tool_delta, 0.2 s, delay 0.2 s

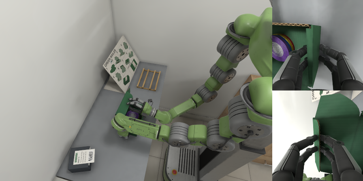R -52 844 610, -92 -21 33, -20 98 7, 0, tips 19 -6 146, 18 7 147, -18 7 147, -18 -6 145. L -73 998 475, 7 97 23, -29 24 -93, 4, tips 19 9 146, 18 -10 146, -18 -11 147, -18 8 145. Base. Camera 1016, -1 77 64, 100 1 0

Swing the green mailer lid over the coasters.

R502468500461500500501t500497500i500502500m500503500r500497500 L501496497500500500505t500503500i500497500m500497500r500503500 B500500500
